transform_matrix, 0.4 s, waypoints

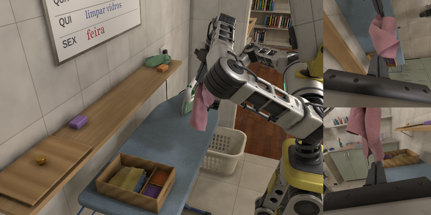R 409 -45 1062, 7 100 -2, 99 -7 8, 2. L 409 45 1254, 33 4 -94, -75 62 -24, 2. Base. Camera 236 941 1653, 30 -81 -50, -94 -33 -2
right matrix: -0.075 0.995 0.068 0.409 0.030 -0.066 0.997 -0.045 0.997 0.077 -0.025 1.062; gripper: 0.002
left matrix: -0.573 -0.751 0.329 0.409 -0.786 0.617 0.038 0.045 -0.231 -0.237 -0.944 1.254; gripper: 0.002
base: 0.000 0.000 0.000

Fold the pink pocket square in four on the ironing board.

right matrix: -0.113 0.989 0.093 0.404 0.286 -0.057 0.957 -0.073 0.952 0.135 -0.276 1.085; gripper: 0.003
left matrix: -0.477 -0.822 0.311 0.407 -0.855 0.516 0.053 0.053 -0.204 -0.240 -0.949 1.247; gripper: 0.000
